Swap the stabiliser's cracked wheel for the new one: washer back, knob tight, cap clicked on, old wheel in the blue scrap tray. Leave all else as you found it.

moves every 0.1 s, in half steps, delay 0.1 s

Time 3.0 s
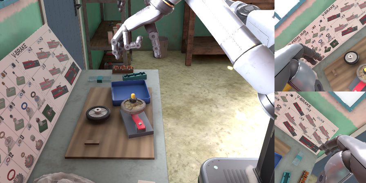C529 R497556535500600500400500503096t517487622i529606623m506607625r482607621e573553592 L499564426500600500599500488083t517503624i528404625m506403625r487460567e575567367

L487586561500518500500t500488500i499512500m500512500
L489586559500520500500t500488500i499512500m500512500
L491586560500520500500t500488500i499511500m500512500
L489586557502518500500t500489500i499510500m500511500
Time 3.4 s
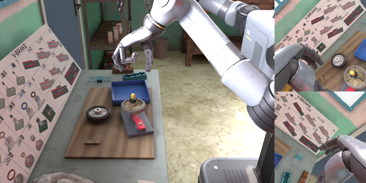C529 R496556535500600500400500503096t517487622i529606623m506607625r482607621e573553592 L497582439500600499597500474055t517489624i527419625m506418625r487460567e571576370

L489580553502518500500t500492500i500505500m500505500
L491570546500518500500t500498500i500504500m500504500
L494550534500518500500t500498500
L497532522500516500500t500497499i500504499m500503499r500500499
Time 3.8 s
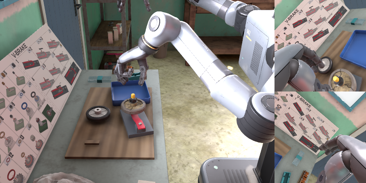C529 R496556535500600500400500503096t517487622i529606623m506607625r482607621e573553592 L495598450501600500592499461039t517481624i526426625m506426625r487460567e568583373

L499514510t499500500i500501500m500501500
Lt500499500i500499500
hold
Li500499500
L500500500
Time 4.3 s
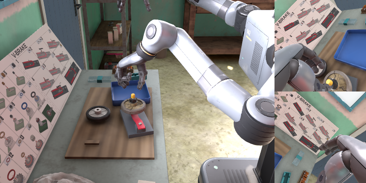C529 R496556535500600500400500503096t517487622i529606623m506607625r482607621e573553592 L494601452501600500590499456036t517479624i526427625m506427625r487460566e568584373

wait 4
L500516498t500496500i500504500m500504500
L500532496500502500500t500495500i500505500m500505500
L502536494t500495500m500505500
L502530494t500496500i500505500m500505500
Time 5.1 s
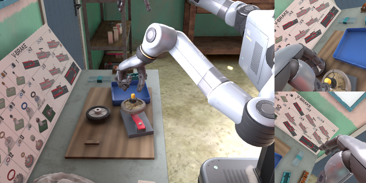C529 R496556535500600500400500503096t517487622i529606623m506607625r482607621e573553592 L494604452501600500590499456030t517477624i526430625m506430625r487460566e569586373

L502524496t500496500i500505500m500505500
L500518500t500496500i500505500m500505500
L500512500t500496500i500505500m500505500
L500506500t500496500i500505500m500505500
